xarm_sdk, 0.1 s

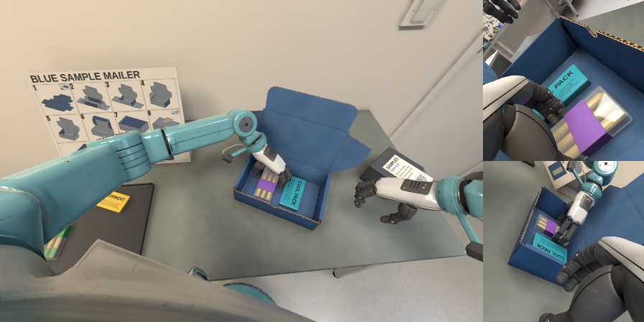R 405 -211 130, 0 0 -100, 43 90 0, 42, tips 15 18 124, 21 75 125, 4 75 126. L 478 42 20, 0 0 -100, 9 100 0, 58, tips 15 -11 124, 21 -83 125, 4 -83 126. Base. Head 18 54. Camera 136 23 578, 56 18 -81, 31 -95 0
right.set_servo_cartesian([405.0, -211.3, 130.3, 179.9, -0.2, 154.5])
right.set_gripper_position(370)
right.move_thumb(15.5, 18.2, 124.0)
right.move_index(21.3, 75.1, 125.3)
right.move_middle(4.5, 74.9, 125.5)
left.set_servo_cartesian([478.4, 41.6, 19.9, -179.9, 0.1, 174.7])
left.set_gripper_position(510)
left.move_thumb(14.5, -10.6, 124.5)
left.move_index(21.3, -83.0, 125.4)
left.move_middle(3.5, -83.4, 125.5)
base.move(0.0, 0.0, 0.0)
head.move(18.1, 54.1)

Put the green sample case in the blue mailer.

right.set_servo_cartesian([404.9, -211.4, 130.2, 179.9, -0.2, 154.5])
right.move_thumb(15.3, 17.8, 124.3)
right.move_index(21.4, 74.7, 125.2)
left.set_servo_cartesian([478.5, 41.5, 20.1, -179.9, 0.1, 174.7])
left.set_gripper_position(579)
left.move_thumb(14.6, -6.9, 124.4)
left.move_index(21.3, -86.8, 125.4)
left.move_middle(3.6, -87.1, 125.5)
